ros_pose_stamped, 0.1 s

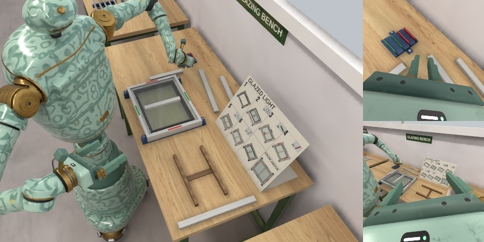R 407 -284 1311, 30 94 -18, 93 -24 29, 110. L 303 588 967, 11 74 -66, 99 -14 0, 22. Base. Camera 795 -643 2017, -26 59 -76, 91 41 0
right_pose: {position: {x: 0.4073, y: -0.2840, z: 1.3107}, orientation: {x: -0.547, y: -0.539, z: -0.567, w: 0.297}}
right_gripper: {position: 0.1100}
left_pose: {position: {x: 0.3033, y: 0.5879, z: 0.9670}, orientation: {x: -0.688, y: -0.597, z: -0.312, w: 0.270}}
left_gripper: {position: 0.0217}
base: {forward: 0.0000, left: 0.0000, turn_left: 0.000}

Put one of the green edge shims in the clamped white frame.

right_pose: {position: {x: 0.4074, y: -0.2837, z: 1.3107}, orientation: {x: -0.547, y: -0.539, z: -0.567, w: 0.297}}
left_pose: {position: {x: 0.2867, y: 0.6113, z: 0.9688}, orientation: {x: -0.612, y: -0.678, z: -0.272, w: 0.304}}
base: {forward: 0.0001, left: 0.0002, turn_left: 0.000}
